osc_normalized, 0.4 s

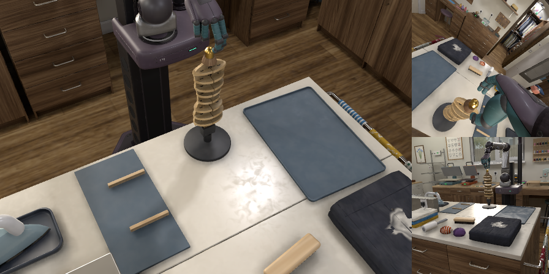R 479 -42 1279, 1 3 -100, 100 0 1, 54, tips 15 13 124, 24 81 125, 6 82 125, -10 40 66, -21 39 59. Base. Camera 1250 -525 1950, -56 35 -75, 51 86 1

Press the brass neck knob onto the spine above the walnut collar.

[-0.271, 0.002, 0.182, 0.000, 0.000, 0.000, -0.24, 0.000, 0.000, 0.000, 0.000, 0.000, 0.000, 0.000, 0.000, 0.000, 0.000, 0.000, 0.000, 0.000, 0.000, 0.000, 0.000, 0.000, 0.000]
